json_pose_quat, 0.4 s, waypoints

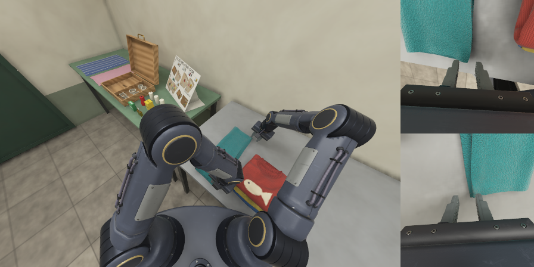R 573 -349 43, 24 8 -97, 66 72 22, 30. L 282 -79 44, 15 17 -97, -67 -71 -22, 30. Base. Head 0 50. Camera 50 -2 710, 64 0 -77, 0 -100 0
{"right": {"position": [0.573, -0.349, 0.043], "rotation": [0.096, 0.368, 0.921, 0.082], "gripper": 0.030}, "left": {"position": [0.282, -0.079, 0.044], "rotation": [0.106, -0.924, 0.365, -0.038], "gripper": 0.030}, "base": [0.000, 0.000, 0.000], "head": [0.001, 0.872]}

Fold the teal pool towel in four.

{"right": {"position": [0.577, -0.345, 0.094], "rotation": [0.073, 0.365, 0.928, 0.021], "gripper": 0.033}, "left": {"position": [0.286, -0.075, 0.094], "rotation": [0.043, -0.929, 0.366, -0.015], "gripper": 0.033}, "head": [0.002, 0.870]}
